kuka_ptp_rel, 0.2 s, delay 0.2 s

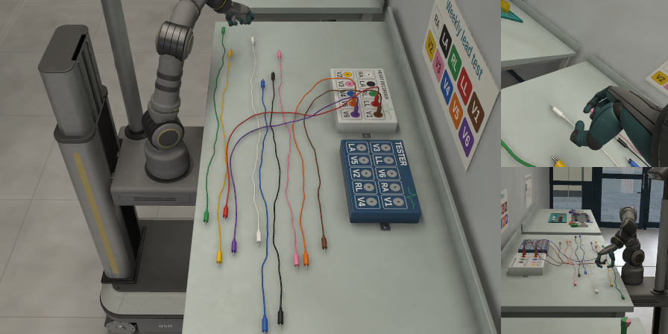R joints -25 12 56 92 -51 63 93, 275 435 945, 4 24 -97, 99 10 6, 10, tips 15 24 90, 15 56 92, 5 36 62. Torso joints 358. Base. Camera 333 -1155 1917, -1 69 -72, 100 1 -1

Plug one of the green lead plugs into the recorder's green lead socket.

PTP_REL {A1 -5.27, A2 4.22, A3 -2.38, A4 0.97, A5 -6.24, A6 -1.39, A7 9.66}
GRIP(9.4)
